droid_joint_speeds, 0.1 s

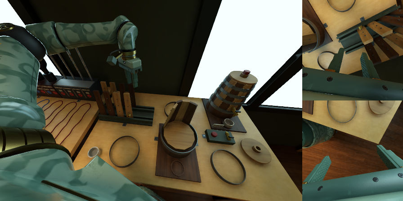R joints 115 79 -96 125 -122 119 132, 373 -357 289, 1 0 -100, 81 -59 1, 110. L joints 124 59 -110 103 -108 111 -13, 460 320 303, -7 -4 -100, 30 95 -6, 40. Torso joints 316. Base. Head 29 45. Camera 146 40 594, 62 34 -71, 49 -87 0

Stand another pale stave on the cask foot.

[0.00, -0.01, 0.00, 0.00, 0.00, 0.00, 0.01, 0.00, 0.06, 0.41, -0.32, -0.14, -0.10, -0.01, -2.06, 0.64, 0.000, 0.000, 0.000, 0.00, 0.00, 0.00]
